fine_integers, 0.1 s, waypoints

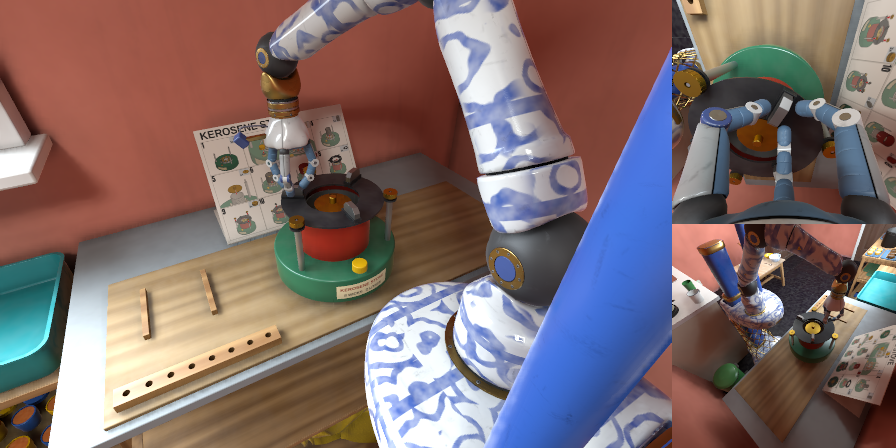R 529 122 998, -5 1 -100, 86 -51 -5, 32, tips 0 -26 146, 20 12 146, -20 12 146. Base. Camera -107 336 1366, 73 -36 -58, -46 -89 -3
52894,12225,99755,-27041,-15294,531,3213,0,-2568,14632,2020,1205,14587,-1971,1186,14608,0,0,0

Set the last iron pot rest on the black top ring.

49410,11701,102811,-27034,-15259,522,5775,0,-3961,14632,3430,1966,14629,-3407,1954,14622,-2,-24,-2
